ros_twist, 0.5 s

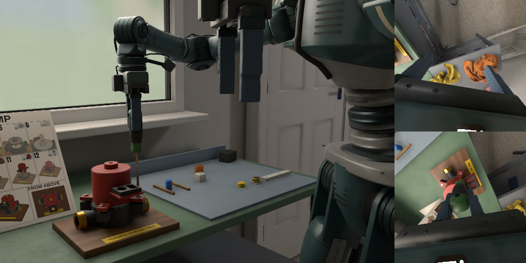R 483 -161 256, 0 0 -100, -25 97 0, 31. L 345 282 365, 0 0 -100, 0 100 0, 110. Base. Camera 451 739 393, -12 -98 -17, -99 13 0

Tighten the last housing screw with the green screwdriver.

right_twist: {linear: {x: -0.008, y: 0.008, z: 0.001}, angular: {x: -0.01, y: -0.01, z: 2.23}}
right_gripper: {position: 0.022}
left_twist: {linear: {x: 0.000, y: 0.000, z: 0.000}, angular: {x: 0.00, y: 0.00, z: 0.00}}
left_gripper: {position: 0.110}
cmd_vel: {linear: {x: 0.000, y: 0.000}, angular: {z: 0.000}}
